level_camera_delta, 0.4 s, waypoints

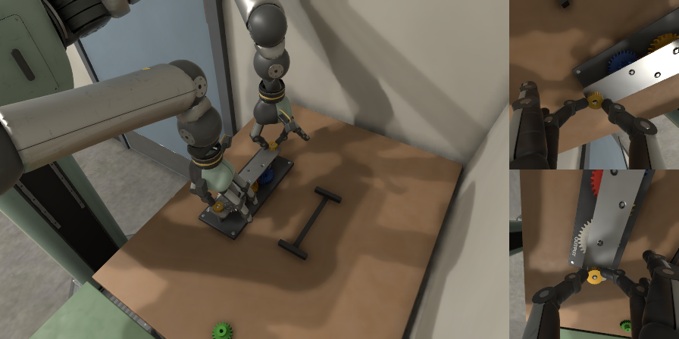R -110 601 436, 1 100 1, 96 0 -27, 16, tips 0 -17 143, 23 78 145, 0 17 145, -23 78 145. L 19 601 628, 0 100 1, -92 1 -38, 18, tips 0 20 144, 23 -88 141, 0 -15 145, -23 -78 145. Base. Camera 1527, -4 75 66, 100 5 0

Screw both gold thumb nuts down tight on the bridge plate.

R499499493499501500485t500530484i500500500m500457472r500500500 L500499501500500500502t500501500i500499500m500499500r500500500 B500500500
